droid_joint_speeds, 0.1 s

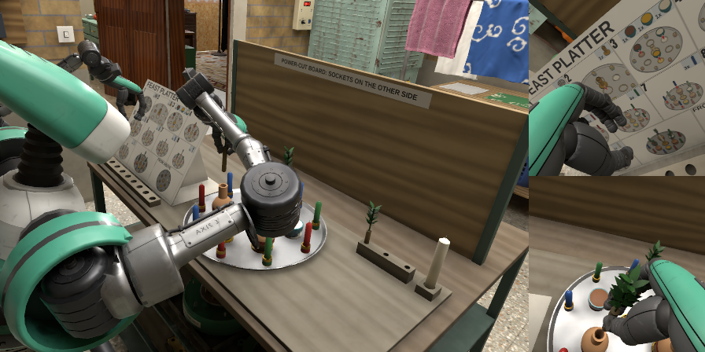R joints 120 18 -77 99 -112 91 -79, 530 82 223, 9 35 -93, 97 -26 0, 5, tips 16 36 125, 24 55 125, 6 57 126, -10 41 60, -21 40 54. L joints 116 96 -69 111 87 -88 20, 449 459 210, -1 1 -100, -99 -12 1, 25, tips 15 -27 124, 23 -67 126, 7 -67 125, -10 -40 66, -22 -39 60. Torso joints 154. Base. Camera -29 -672 620, 61 65 -45, 75 -65 7

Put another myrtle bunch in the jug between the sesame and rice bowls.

[-0.17, 0.07, -0.12, 0.23, -0.21, -0.15, 0.22, 1.00, 0.000, 0.000, 0.000, 0.000, 0.000, 0.000, 0.000, 0.000, 0.000, 0.000, 0.000, 0.000, 0.000, 0.000, 0.000, 0.00, 0.00, 0.00, 0.00, 0.00, 0.00, 0.00, 0.73, 0.000, 0.000, 0.000, 0.000, 0.000, 0.000, 0.000, 0.000, 0.000, 0.000, 0.000, 0.000, 0.000, 0.000, 0.000, 0.000, 0.000, 0.000, 0.00]
